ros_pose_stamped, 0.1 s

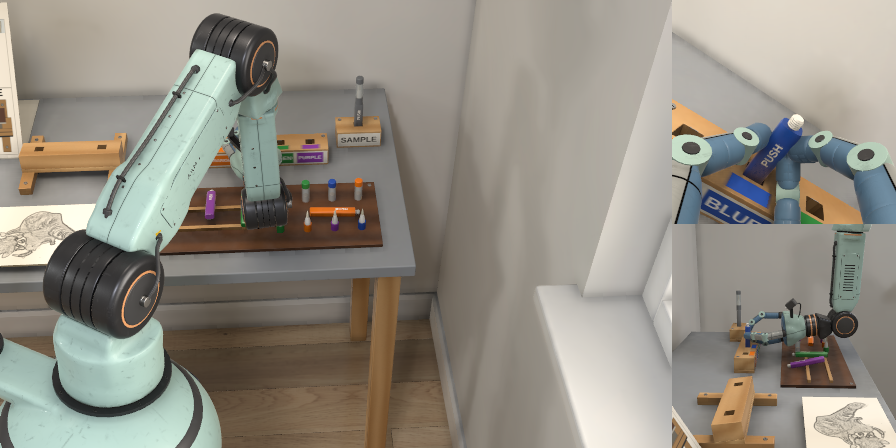R 569 114 876, 83 55 -11, 56 -83 5, 10, tips 0 -19 147, 6 8 142, -7 8 142. Base. Camera -658 -606 2015, 65 29 -70, 41 -91 1
pose: {position: {x: 0.5692, y: 0.1141, z: 0.8759}, orientation: {x: -0.708, y: -0.235, z: -0.643, w: 0.176}}
gripper: {position: 0.0102}
thumb: {thumb_x: 0.0000, thumb_y: -0.0189, thumb_z: 0.1466}
index: {index_x: 0.0055, index_y: 0.0083, index_z: 0.1417}
middle: {middle_x: -0.0070, middle_y: 0.0077, middle_z: 0.1424}
base: {forward: 0.0000, left: 0.0000, turn_left: 0.000}

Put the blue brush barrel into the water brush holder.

pose: {position: {x: 0.5695, y: 0.1135, z: 0.8784}, orientation: {x: -0.706, y: -0.236, z: -0.644, w: 0.175}}
gripper: {position: 0.0000}
thumb: {thumb_x: 0.0000, thumb_y: -0.0031, thumb_z: 0.1387}
index: {index_x: -0.0025, index_y: -0.0007, index_z: 0.1358}
middle: {middle_x: 0.0030, middle_y: -0.0008, middle_z: 0.1349}
